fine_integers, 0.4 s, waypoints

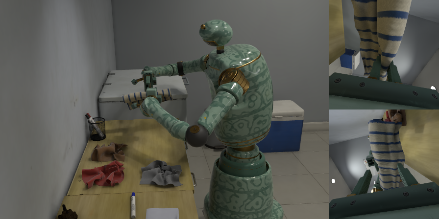R 502 -88 964, 2 98 -20, -1 -20 -98, 66. L 475 10 966, -10 -99 0, 1 0 100, 16. Base. Camera 491 1752 1482, -4 -94 -33, -100 5 -3
50163,-8844,96393,-17683,221,-166,6571,47480,1029,96580,15713,-736,-884,1590,0,0,0

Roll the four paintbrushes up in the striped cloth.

50521,-6369,97687,-16302,433,-370,6171,47342,1040,97937,15645,-1486,-1571,1149,1,1,1
